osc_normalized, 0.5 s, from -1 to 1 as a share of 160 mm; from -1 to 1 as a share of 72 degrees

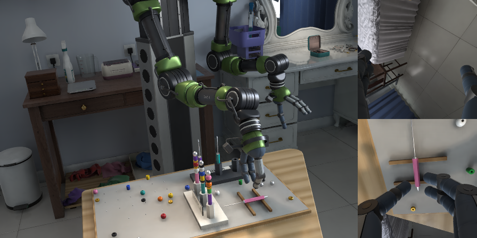R 678 -267 88, 2 -3 -100, -93 36 -3, 19, tips 0 -18 145, 12 17 146, -12 18 146. L 438 224 68, 65 0 -76, -75 6 -65, 126, tips 0 75 145, 12 -74 147, -12 -74 147. Base. Camera 1346 -957 670, -77 52 -37, 59 81 -9

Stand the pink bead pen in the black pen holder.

[0.004, 0.000, -0.004, 0.000, 0.000, 0.000, 0.70, 0.000, 0.000, 0.000, 0.000, 0.000, 0.000, 0.000, 0.000, 0.000, 0.001, -0.002, 0.000, 0.000, 0.000, 0.000, -1.00, 0.000, 0.000, 0.000, 0.000, 0.000, 0.000, 0.000, 0.000, 0.000, 0.000, 0.000, 0.000]
